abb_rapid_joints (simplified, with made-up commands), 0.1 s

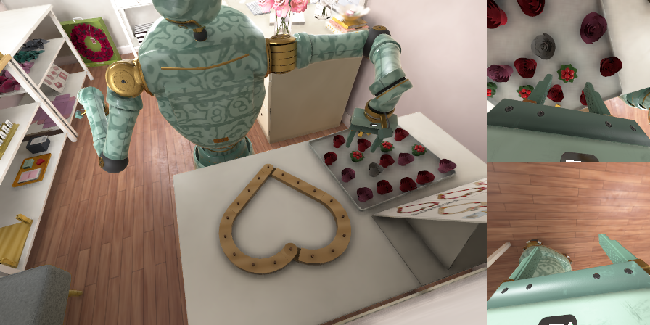R joints 38 27 141 126 89 139 30, -88 -485 698, -17 -6 -98, -93 -32 18, 110. L joints 119 92 -98 123 130 -115 37, 406 430 852, -1 -1 -100, -53 -85 1, 62. Torso joints 167. Base. Camera 833 1 1398, -63 8 -77, 20 98 -6
T_ROB_R: MoveAbsJ [38.2,27.0,141.1,126.3,89.1,138.9,30.2], v10, fine, tool0;
T_ROB_R: g_MoveTo 110.0;
T_ROB_L: MoveAbsJ [118.7,91.6,-97.9,122.6,130.1,-114.5,37.2], v10, fine, tool0;
T_ROB_L: g_MoveTo 61.8;
Set_torso [167.2];
Set_base [0.0,0.0,0.0];

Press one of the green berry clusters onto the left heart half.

T_ROB_L: MoveAbsJ [118.7,91.7,-97.8,122.6,130.0,-114.6,37.2], v10, fine, tool0;
